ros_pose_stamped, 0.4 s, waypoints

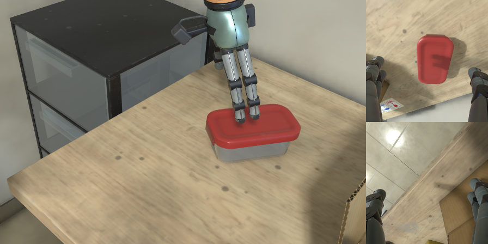R 622 18 151, 0 0 -100, 0 100 0, 126, tips 0 -75 146, 12 74 147, -12 74 147. L 520 558 169, 20 3 -98, -16 99 0, 126, tips 0 75 146, 12 -74 147, -12 -74 147. Camera 382 -16 548, 8 78 -62, 100 -6 5
right_pose: {position: {x: 0.6221, y: 0.0177, z: 0.1506}, orientation: {x: 0.000, y: -1.000, z: 0.001, w: 0.001}}
right_gripper: {position: 0.1261}
right_thumb: {thumb_x: 0.0000, thumb_y: -0.0749, thumb_z: 0.1456}
right_index: {index_x: 0.0115, index_y: 0.0736, index_z: 0.1467}
right_middle: {middle_x: -0.0115, middle_y: 0.0736, middle_z: 0.1467}
left_pose: {position: {x: 0.5199, y: 0.5578, z: 0.1686}, orientation: {x: -0.079, y: 0.992, z: 0.006, w: 0.100}}
left_gripper: {position: 0.1261}
left_thumb: {thumb_x: 0.0000, thumb_y: 0.0753, thumb_z: 0.1456}
left_index: {index_x: 0.0115, index_y: -0.0737, index_z: 0.1469}
left_middle: {middle_x: -0.0115, middle_y: -0.0737, middle_z: 0.1469}

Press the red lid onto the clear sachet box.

finished: true
